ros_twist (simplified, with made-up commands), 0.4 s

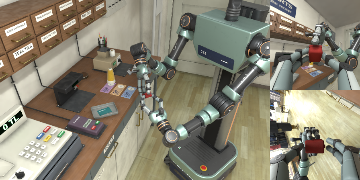R 530 -94 986, 33 66 -67, -15 -66 -73, 60, tips 0 -39 146, 12 38 147, -12 38 147. L 533 -74 973, -18 -91 38, -98 21 3, 29, tips 0 24 146, 12 -22 146, -12 -22 146. Camera 1136 606 1688, -49 -64 -59, -79 61 -1

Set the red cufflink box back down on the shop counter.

right_twist: {linear: {x: 0.001, y: 0.002, z: -0.001}, angular: {x: 0.00, y: 0.00, z: 0.00}}
right_gripper: {position: 0.052}
right_thumb: {thumb_x: 0.000, thumb_y: 0.011, thumb_z: 0.000}
right_index: {index_x: 0.000, index_y: -0.012, index_z: 0.000}
right_middle: {middle_x: 0.000, middle_y: -0.012, middle_z: 0.000}
left_twist: {linear: {x: 0.000, y: 0.000, z: 0.000}, angular: {x: 0.00, y: 0.00, z: 0.00}}
left_gripper: {position: 0.014}
left_thumb: {thumb_x: 0.000, thumb_y: 0.000, thumb_z: 0.000}
left_index: {index_x: 0.000, index_y: 0.000, index_z: 0.000}
left_middle: {middle_x: 0.000, middle_y: 0.000, middle_z: 0.000}
